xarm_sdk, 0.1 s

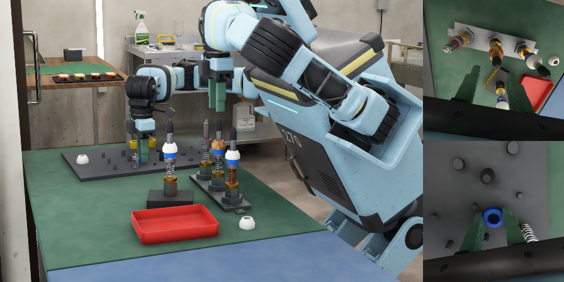R 474 -299 27, -1 0 -100, -4 100 0, 28. L 353 -8 232, 0 1 -100, 1 100 1, 41. Base. Camera 882 1385 531, -34 -91 -25, -94 35 1
right.set_servo_cartesian([474.2, -299.2, 27.4, -179.9, -0.5, -177.6])
right.set_gripper_position(217)
left.set_servo_cartesian([353.2, -7.6, 232.1, 179.4, 0.1, 179.7])
left.set_gripper_position(314)
base.move(0.0, 0.0, 0.0)

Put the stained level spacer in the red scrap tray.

right.set_servo_cartesian([474.3, -299.1, 27.7, -180.0, -0.5, -177.6])
right.set_gripper_position(10)
left.set_servo_cartesian([350.3, -61.6, 229.1, 179.7, -0.3, 179.7])
base.move(0.0, -0.1, 0.0)
